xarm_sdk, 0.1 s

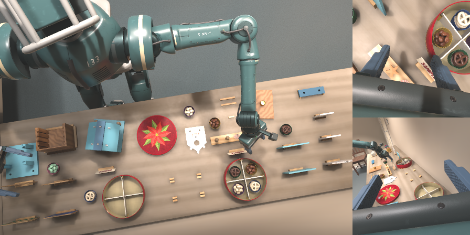R 448 -177 371, 27 96 -9, 96 -27 1, 110. L 379 631 101, 36 34 -87, 69 -72 0, 72. Base. Camera 465 300 1182, -20 1 -98, 6 100 0
right.set_servo_cartesian([447.5, -176.9, 371.3, 171.3, -85.0, 82.8])
right.set_gripper_position(850)
left.set_servo_cartesian([378.5, 630.8, 101.3, 179.8, -29.6, 43.7])
left.set_gripper_position(560)
base.move(0.0, 0.0, 0.0)

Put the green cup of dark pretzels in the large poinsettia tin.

right.set_servo_cartesian([447.6, -176.9, 371.3, 171.3, -85.0, 82.7])
left.set_servo_cartesian([359.8, 679.8, 97.3, 179.8, -29.6, 47.2])
base.move(-0.2, 0.0, 0.0)
